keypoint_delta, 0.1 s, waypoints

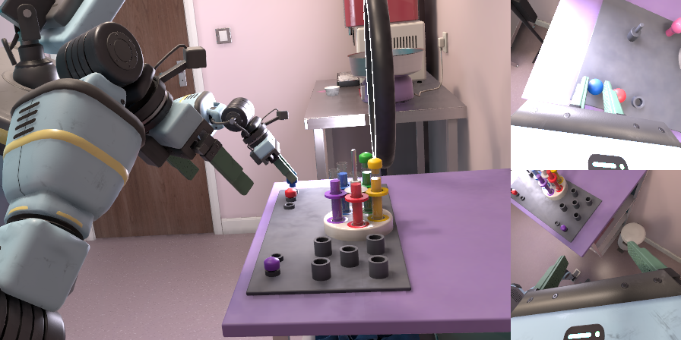R -76 204 740, 48 79 39, 63 0 -77, 110. L 48 425 1469, 57 82 -1, -3 0 -100, 27. Camera 482, -3 26 96, 99 11 0

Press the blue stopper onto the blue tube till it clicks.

R500500500 L518437444501500508501500492
